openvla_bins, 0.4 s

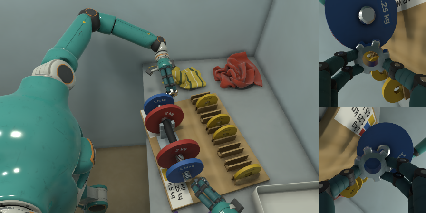R 132 241 741, -42 -42 81, -66 -47 -59, 31, tips 0 -25 144, 12 26 147, -12 19 144. L 52 -63 991, 25 90 -36, 24 31 92, 30, tips 0 23 144, 12 -29 146, -12 -20 145. Base. Camera 826, -1 -66 -76

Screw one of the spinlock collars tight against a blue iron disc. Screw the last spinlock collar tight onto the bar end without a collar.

109 134 122 190 144 140 32 128 128 128 128 128 128 128 128 128 85 138 135 63 101 134 30 128 128 128 128 129 128 128 128 129 128 128 128
